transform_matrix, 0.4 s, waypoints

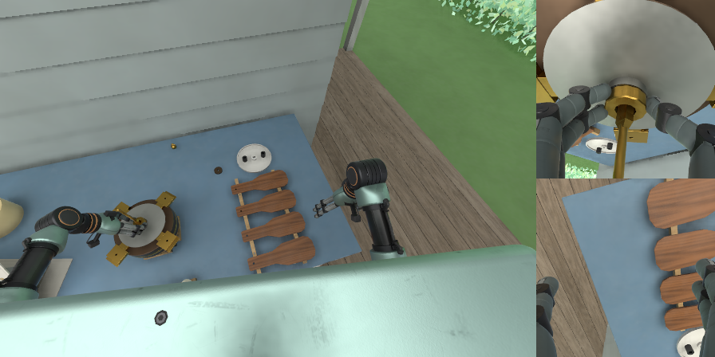R 358 -270 247, 0 0 -100, 0 100 0, 126, tips 0 -75 146, 12 74 147, -12 74 147. L 411 447 166, 26 -31 -91, 66 75 -7, 32, tips 0 26 145, 12 -21 146, -12 -24 146. Base. Camera 119 -6 917, 50 -5 -87, -10 -99 0
right matrix: -1.000 0.000 -0.002 0.358 0.000 1.000 0.000 -0.270 0.002 0.000 -1.000 0.247; gripper: 0.126; thumb: 0.000 -0.075 0.146; index: 0.012 0.074 0.147; middle: -0.012 0.074 0.147
left matrix: -0.703 0.663 0.258 0.411 0.589 0.746 -0.312 0.447 -0.399 -0.067 -0.914 0.166; gripper: 0.032; thumb: 0.000 0.026 0.145; index: 0.012 -0.021 0.146; middle: -0.012 -0.024 0.146
base: 0.000 0.000 0.000

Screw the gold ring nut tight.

right matrix: -1.000 0.000 -0.001 0.358 0.000 1.000 -0.001 -0.270 0.001 -0.001 -1.000 0.247
left matrix: -0.742 0.603 0.292 0.413 0.530 0.795 -0.294 0.444 -0.410 -0.064 -0.910 0.166; gripper: 0.039; thumb: 0.000 0.031 0.145; index: 0.012 -0.026 0.146; middle: -0.012 -0.029 0.147
